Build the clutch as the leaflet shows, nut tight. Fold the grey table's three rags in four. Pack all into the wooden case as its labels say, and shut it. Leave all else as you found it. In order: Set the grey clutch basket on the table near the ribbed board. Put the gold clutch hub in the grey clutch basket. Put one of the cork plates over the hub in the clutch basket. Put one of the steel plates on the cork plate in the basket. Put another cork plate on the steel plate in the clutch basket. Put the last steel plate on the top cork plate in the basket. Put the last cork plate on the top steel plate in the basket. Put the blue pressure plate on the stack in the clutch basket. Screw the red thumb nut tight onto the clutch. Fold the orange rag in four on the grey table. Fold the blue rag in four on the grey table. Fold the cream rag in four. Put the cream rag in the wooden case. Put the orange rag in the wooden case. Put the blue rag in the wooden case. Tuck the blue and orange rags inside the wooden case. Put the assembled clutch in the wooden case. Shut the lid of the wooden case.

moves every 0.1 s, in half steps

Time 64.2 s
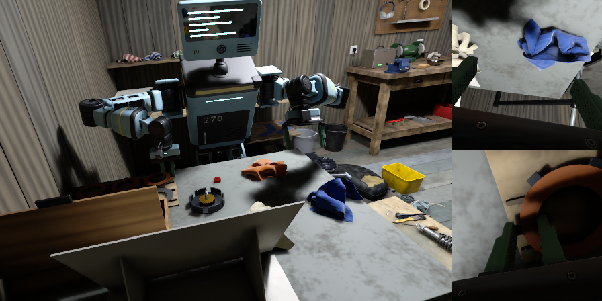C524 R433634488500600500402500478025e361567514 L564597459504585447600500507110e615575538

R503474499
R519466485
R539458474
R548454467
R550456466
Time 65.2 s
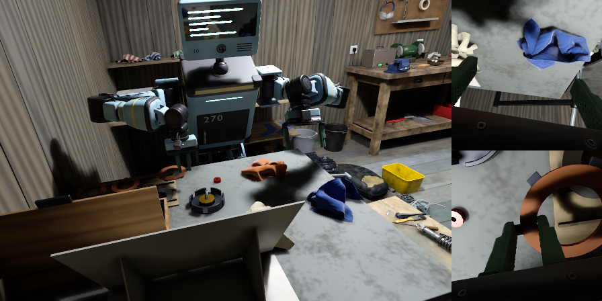C524 R454620473500600501405500470025e381560496 L564597459504585447600500507110e615575538

R558498461498490499500e557496467
R556498460498488499500e556496469
R556500460500488500500
R556498460500488500500
R555500462498488499500
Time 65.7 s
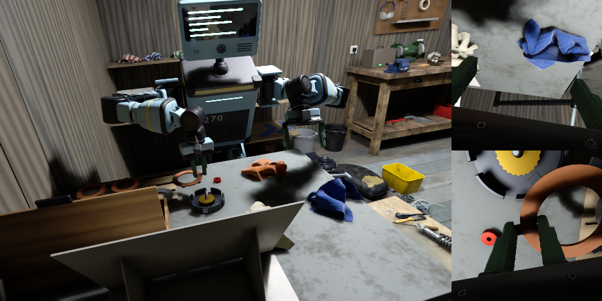C524 R468620463500600501408500461025e397559488 L564597459504585447600500507110e615575538

R555500462498488499500
R555500462500490500500
R552506463500494500500
R548514467
R528522481
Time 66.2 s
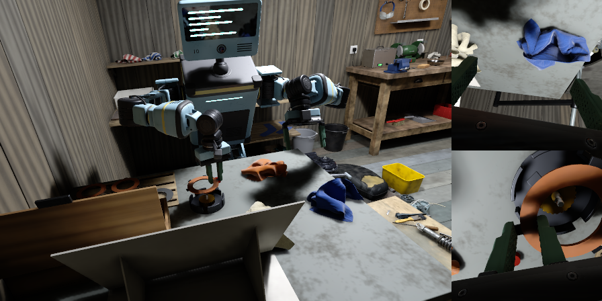C524 R483621452500600501411500454025e413561483 L564597459504585447600500507110e615575538

R508526493
R498528499
R500526500
R500516500
hold
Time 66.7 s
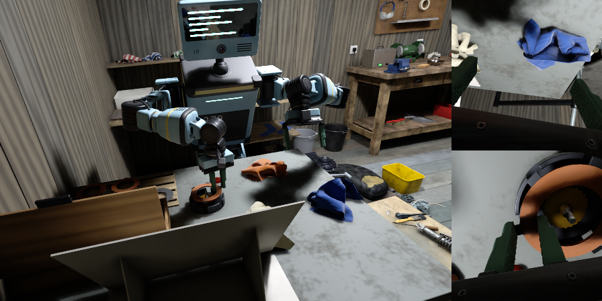C524 R484628451500600501411500454025e415565482 L564597459504585447600500507110e615575538

hold
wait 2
R500504500499500497500
R500510500500502496500
R498514499503502495500
R498512499503502495500
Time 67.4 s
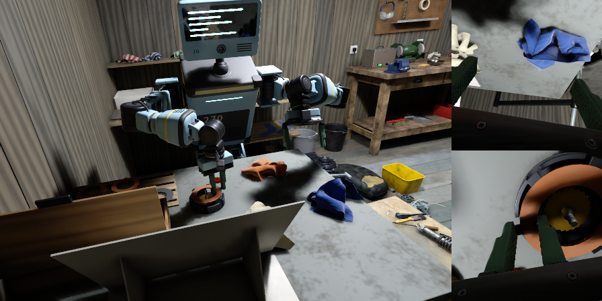C524 R484630451502600501411503455025e414566483 L564597459504585447600500507110e615575538

hold
hold
hold
R501500498
hold
R500502500
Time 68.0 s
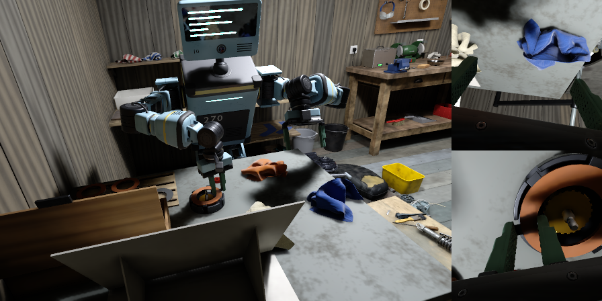C524 R484631451504600502411504455025e413567483 L564597459504585447600500507110e615575538

R500504500
hold
R500504500
hold
R500504500
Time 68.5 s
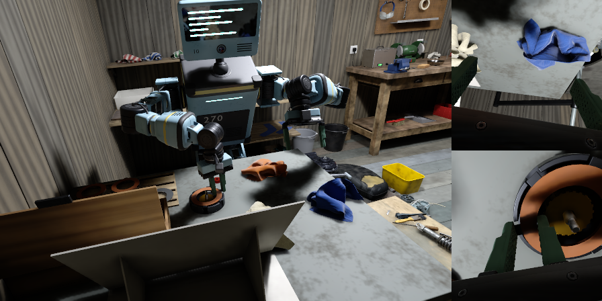C524 R484632451504600502411504455025e413567483 L564597459504585447600500507110e615575538

hold
R500504500
R500504500
R500500500
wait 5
R500500500500500500510
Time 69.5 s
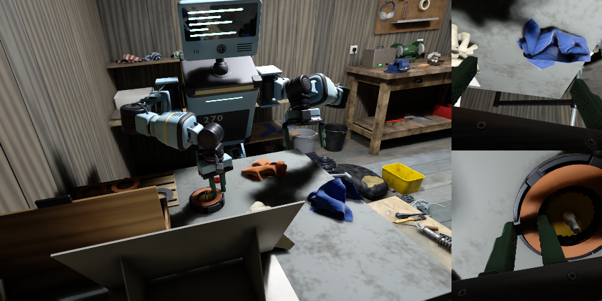C524 R484632451504600502411504455025e413567483 L564597459504585447600500507110e615575538

R500500500500500500508
hold
hold
R500498500
R500488500
R500474500
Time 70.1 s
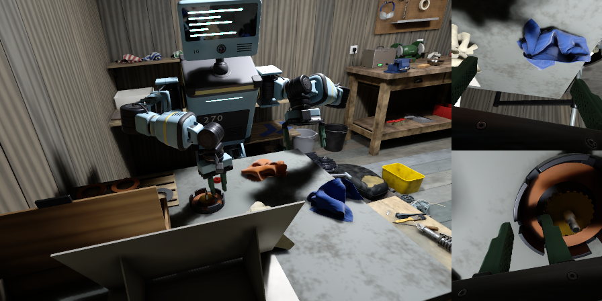C524 R484631451504600502411504455033e413567483 L564597459504585447600500507110e615575538

R500466500
R499466502
R499478502
hold
hold
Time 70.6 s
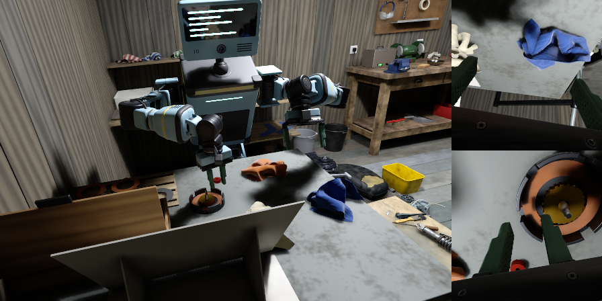C524 R484624451504600502411504455033e413564483 L564597459504585447600500507110e615575538

hold
R479496500501504503508
R458490502500508504500
R448488503497510505500
R447490505497510505500
